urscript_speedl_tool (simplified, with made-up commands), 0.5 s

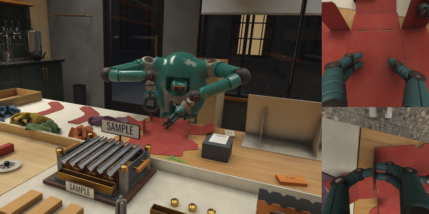R -42 480 1599, 5 99 -10, 99 -7 -14, 0, tips 0 -10 128, 12 5 130, -12 5 130. L 55 507 1475, -66 75 3, 15 9 98, 59, tips 0 38 146, 12 -37 146, -12 -38 147. Base. Camera 530, 1 26 96, 100 -4 0

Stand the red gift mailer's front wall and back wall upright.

right: speedl(in_tool([-0.100, 0.000, 0.002, 0.00, 0.69, 0.05]), a=5)
right: rq_move(255)
right: set_thumb([0.000, 0.000, 0.000])
right: set_index([0.000, -0.002, 0.000])
right: set_middle([0.000, -0.003, 0.000])
left: speedl(in_tool([0.000, 0.001, 0.001, 0.00, 0.00, 0.00]), a=5)
left: rq_move(143)
left: set_thumb([0.000, 0.004, -0.001])
left: set_index([0.000, 0.000, 0.000])
left: set_middle([0.000, 0.000, 0.000])
set_base([0.000, 0.000, 0.000])
